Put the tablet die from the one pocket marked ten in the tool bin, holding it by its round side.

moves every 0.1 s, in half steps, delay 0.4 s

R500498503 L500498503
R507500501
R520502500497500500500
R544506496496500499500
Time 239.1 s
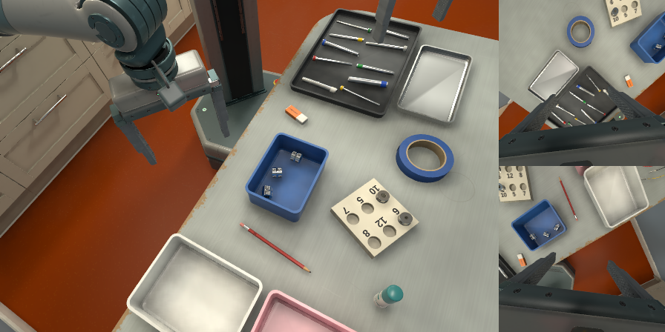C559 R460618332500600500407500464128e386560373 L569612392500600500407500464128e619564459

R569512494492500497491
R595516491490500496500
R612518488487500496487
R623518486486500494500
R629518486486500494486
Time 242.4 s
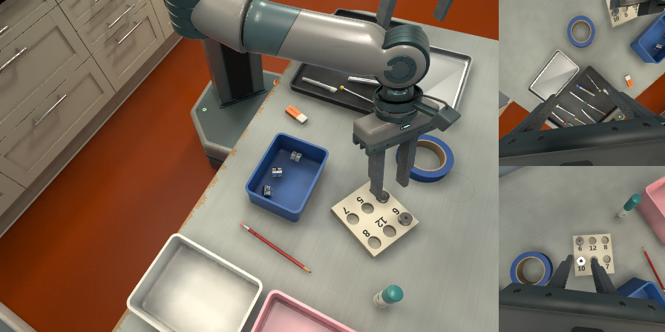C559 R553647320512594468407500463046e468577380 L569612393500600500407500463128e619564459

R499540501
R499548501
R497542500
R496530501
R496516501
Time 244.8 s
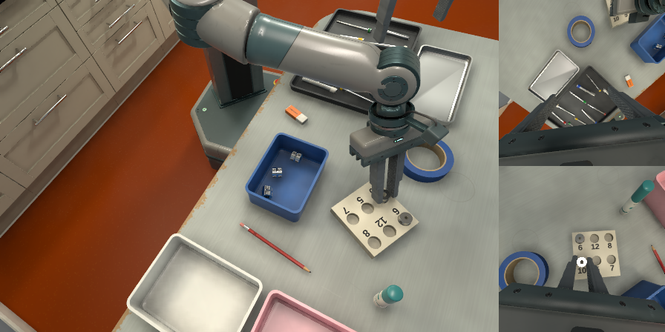C559 R554654320512594468407500464023e469582381 L569612393500600500407500463128e619564459

R408434523
R380460529
R368480531
R365498534
R368506534
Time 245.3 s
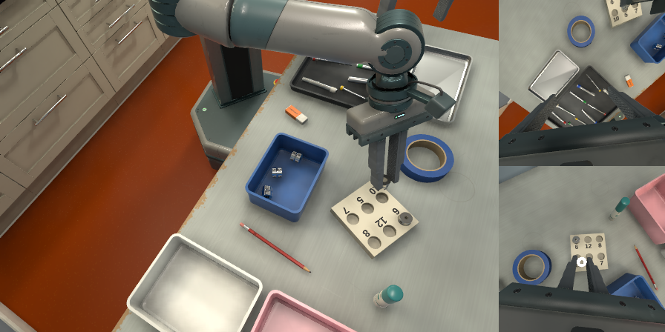C559 R546638322512594467407500464023e457572375 L570612393500600500407500464128e619564459

R379512531
R394514526
R421514519
R446514514
R472508508
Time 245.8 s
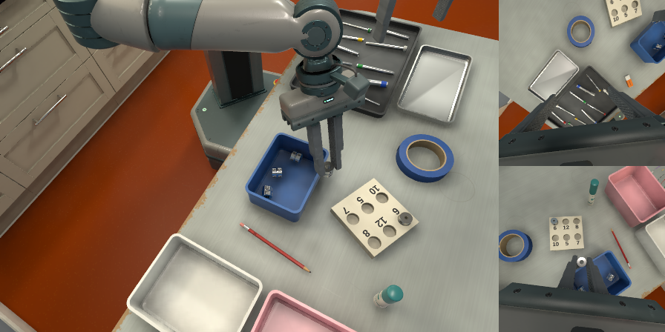C559 R519637328513594467407500464023e427569368 L569612393500600500407500463128e619564459

R486504506
hold
hold
hold
hold
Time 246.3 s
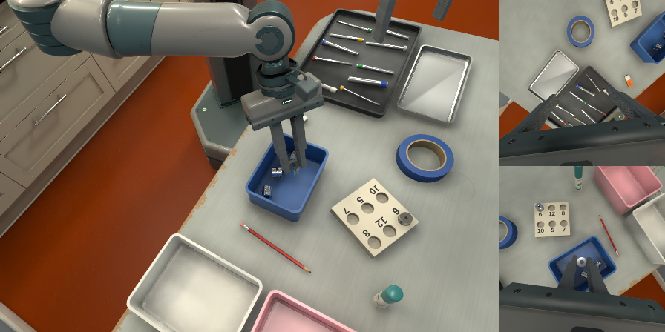C559 R508640331512594468407500464023e415570367 L569612393500600500407500464128e619564459

hold
R501498501
hold
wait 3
R500510500
R500526500
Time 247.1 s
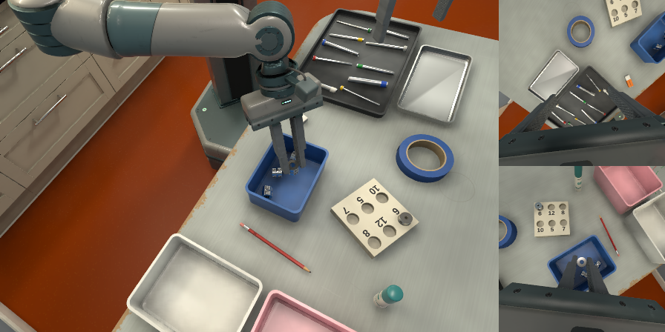C559 R508640331512594468407500464023e416570367 L569612393500600500407500463128e619564459

R500552500
R499570501
R499574501
R499566501
R499548501
R497534503
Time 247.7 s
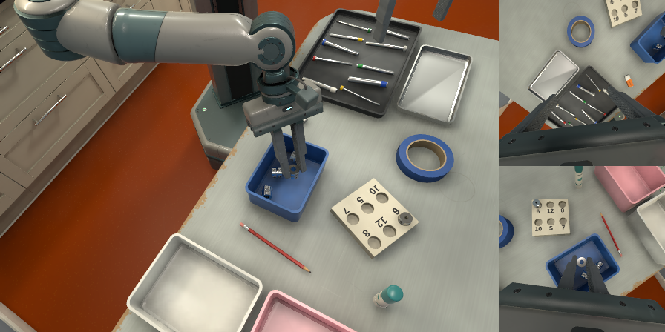C559 R508647330512594468407500464023e416575367 L569612393500600500407500463128e619564459

R497518503
hold
R499500501
hold
hold
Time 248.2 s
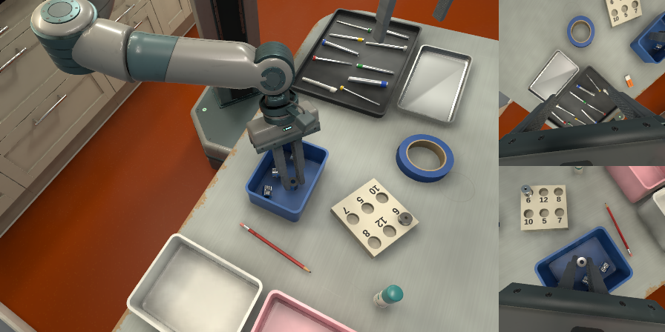C559 R508658330512594468407500464023e417581367 L569612393500600500407500464128e619564459

R499498501500500500512
hold
hold
hold
R499490501
R499478501
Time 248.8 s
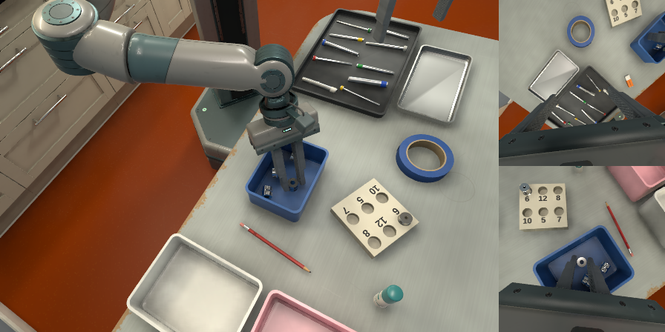C559 R508658330512594468407500464035e417581367 L569612393500600500407500463128e619564459

R499454501
R499426501
R499400501
R500386503e499432501
R500392503500500500529e500436503
R500414503e503452503
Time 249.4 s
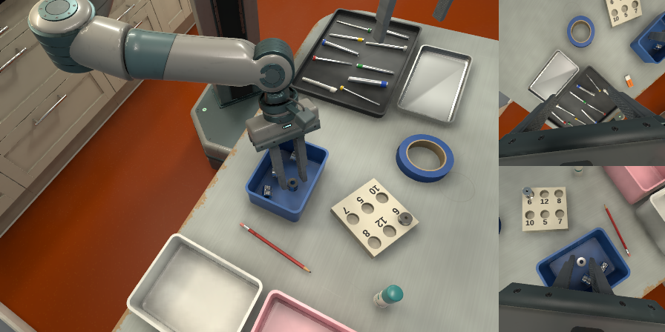C559 R508652330512594468407500464035e416577367 L569612393500600500407500463128e619564459

R499444501
R499470501
hold
hold
hold
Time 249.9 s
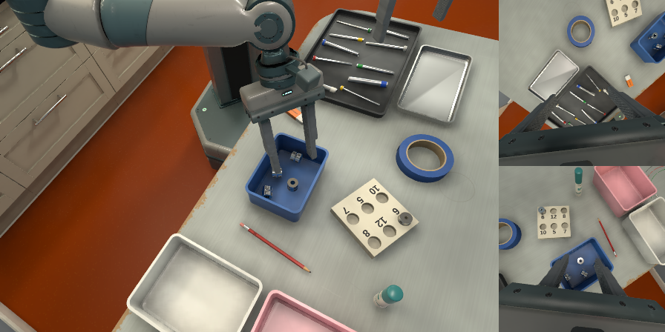C559 R508632330513594468407500464064e416565368 L569612393500600500407500463128e618564459

hold
hold
hold
hold
hold
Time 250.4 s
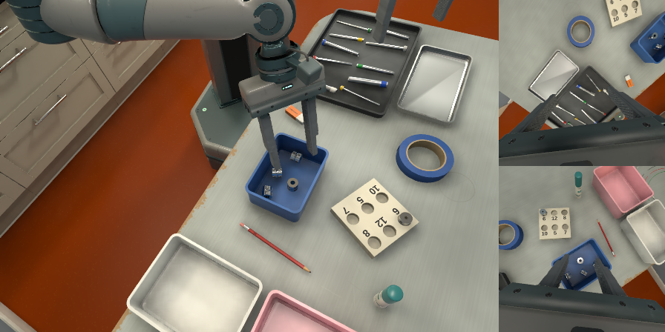C559 R508631330512594468407500464064e416565368 L569612393500600500407500464128e619564459

hold
hold
hold
hold
hold
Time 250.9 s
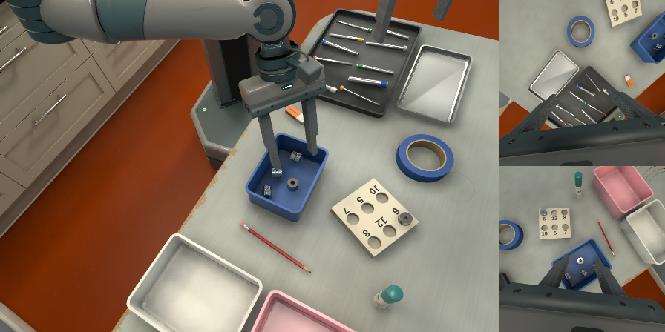C559 R508631330512594468407500464064e416565368 L569612393500600500407500464128e619564459

done
